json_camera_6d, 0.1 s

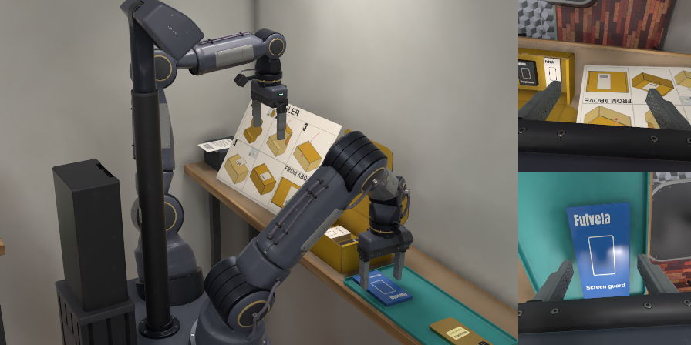R 281 244 1794, 0 92 38, -89 18 -43, 82. L 25 -115 2031, 0 93 38, -50 -33 80, 110. Base. Camera 939, -1 -93 -38
{"right": {"position": [0.281, 0.244, 1.794], "rotation": [0.464, 0.338, -0.819, -0.886, 0.178, -0.429], "gripper": 0.082}, "left": {"position": [0.025, -0.115, 2.031], "rotation": [-0.866, 0.191, -0.461, -0.499, -0.325, 0.803], "gripper": 0.110}, "base": [0.000, 0.000, 0.000]}

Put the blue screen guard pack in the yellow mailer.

{"right": {"position": [0.280, 0.254, 1.797], "rotation": [0.464, 0.338, -0.819, -0.886, 0.178, -0.429], "gripper": 0.082}, "left": {"position": [0.025, -0.115, 2.031], "rotation": [-0.866, 0.192, -0.461, -0.499, -0.325, 0.803], "gripper": 0.110}, "base": [0.000, 0.000, 0.000]}
